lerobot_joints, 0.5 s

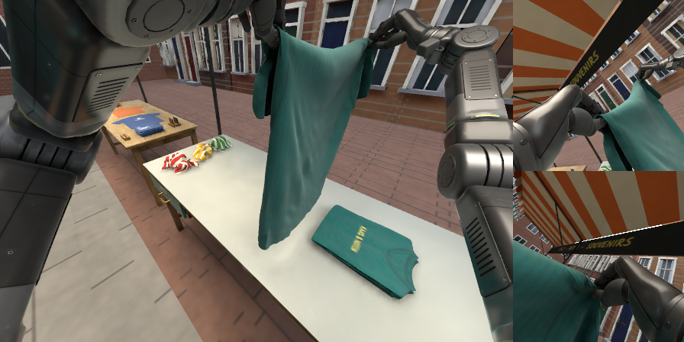R joints 100 27 -16 27 92 -48 -56, 725 -354 1510, 82 43 -38, 33 17 93, 0, tips 15 38 125, 21 50 126, 4 47 126, -12 47 122, -28 49 110. L joints 108 17 -49 114 37 -91 59, 411 -35 1512, 76 -31 -57, -53 22 -82, 0, tips 14 -38 125, 22 -51 126, 3 -50 125, -12 -47 122, -28 -49 109. Torso joints 381. Base. Head 0 35. Camera 79 -6 1491, 82 0 -58, 0 -100 0
{"right_j1.pos": 99.6, "right_j2.pos": 27.1, "right_j3.pos": -16.4, "right_j4.pos": 27.4, "right_j5.pos": 91.9, "right_j6.pos": -47.5, "right_j7.pos": -55.6, "right_grip.pos": 0, "right_thumb_x.pos": 14.9, "right_thumb_y.pos": 38.1, "right_thumb_z.pos": 125.0, "right_index_x.pos": 20.6, "right_index_y.pos": 50.1, "right_index_z.pos": 125.6, "right_middle_x.pos": 4.0, "right_middle_y.pos": 47.2, "right_middle_z.pos": 125.7, "right_ring_x.pos": -12.3, "right_ring_y.pos": 46.9, "right_ring_z.pos": 121.9, "right_little_x.pos": -27.9, "right_little_y.pos": 48.8, "right_little_z.pos": 109.6, "left_j1.pos": 107.8, "left_j2.pos": 17.0, "left_j3.pos": -48.7, "left_j4.pos": 114.3, "left_j5.pos": 36.6, "left_j6.pos": -91.3, "left_j7.pos": 58.8, "left_grip.pos": 0, "left_thumb_x.pos": 14.3, "left_thumb_y.pos": -38.2, "left_thumb_z.pos": 124.7, "left_index_x.pos": 22.1, "left_index_y.pos": -50.6, "left_index_z.pos": 125.8, "left_middle_x.pos": 3.2, "left_middle_y.pos": -49.8, "left_middle_z.pos": 124.6, "left_ring_x.pos": -12.2, "left_ring_y.pos": -46.8, "left_ring_z.pos": 121.6, "left_little_x.pos": -27.9, "left_little_y.pos": -49.1, "left_little_z.pos": 109.4, "t1.pos": 381.2, "forward.pos": 0.0, "left.pos": 0.0, "turn_left.pos": 0.0, "pan.pos": -0.1, "tilt.pos": 35.1}

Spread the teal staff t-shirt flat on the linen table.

{"right_j1.pos": 99.6, "right_j2.pos": 27.0, "right_j3.pos": -16.4, "right_j4.pos": 27.5, "right_j5.pos": 91.8, "right_j6.pos": -47.5, "right_j7.pos": -55.6, "right_grip.pos": 0, "right_thumb_x.pos": 19.2, "right_thumb_y.pos": 71.5, "right_thumb_z.pos": 108.6, "right_index_x.pos": 19.1, "right_index_y.pos": 30.6, "right_index_z.pos": 116.4, "right_middle_x.pos": 4.5, "right_middle_y.pos": 38.4, "right_middle_z.pos": 119.9, "right_ring_x.pos": -12.2, "right_ring_y.pos": 47.7, "right_ring_z.pos": 121.9, "right_little_x.pos": -28.0, "right_little_y.pos": 49.1, "right_little_z.pos": 109.6, "left_j1.pos": 107.8, "left_j2.pos": 17.1, "left_j3.pos": -48.6, "left_j4.pos": 114.4, "left_j5.pos": 36.7, "left_j6.pos": -91.3, "left_j7.pos": 58.8, "left_grip.pos": 0, "left_thumb_x.pos": 19.0, "left_thumb_y.pos": -70.8, "left_thumb_z.pos": 108.3, "left_index_x.pos": 19.3, "left_index_y.pos": -30.5, "left_index_z.pos": 116.7, "left_middle_x.pos": 4.6, "left_middle_y.pos": -41.5, "left_middle_z.pos": 120.0, "left_ring_x.pos": -12.2, "left_ring_y.pos": -47.4, "left_ring_z.pos": 121.6, "left_little_x.pos": -27.8, "left_little_y.pos": -49.1, "left_little_z.pos": 109.4, "t1.pos": 381.3, "forward.pos": -11.6, "left.pos": -20.2, "turn_left.pos": 2.0, "pan.pos": -0.1, "tilt.pos": 35.1}
